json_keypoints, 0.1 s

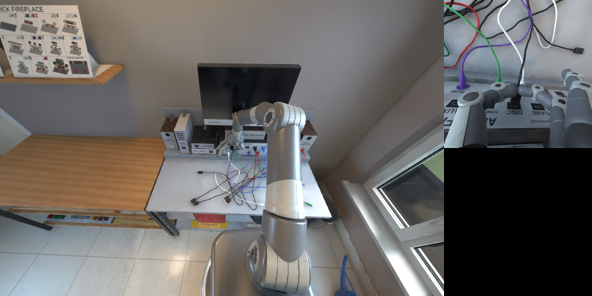R 702 55 135, -2 11 -99, -3 99 12, 0, tips 0 -11 159, 30 95 177, 0 9 161, -30 102 174. Base. Camera 17 153 920, 68 -3 -74, -4 -100 0
{"arm": {"points": [704.8, 40.8, 254.4, 702.7, 44.6, 134.0, 702.0, 64.5, 136.3], "thumb": [0.0, -11.5, 158.7], "index": [30.3, 95.1, 176.5], "middle": [0.0, 8.8, 160.6], "ring": [-30.3, 102.3, 173.8]}, "base": [0.0, 0.0, 0.000]}

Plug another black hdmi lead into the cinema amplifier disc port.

{"arm": {"points": [719.9, 38.2, 256.3, 718.8, 42.0, 136.0, 717.9, 61.8, 138.2], "thumb": [0.0, -2.5, 152.7], "index": [30.3, 94.4, 176.3], "middle": [0.0, -4.2, 152.6], "ring": [-30.3, 108.6, 169.4]}}
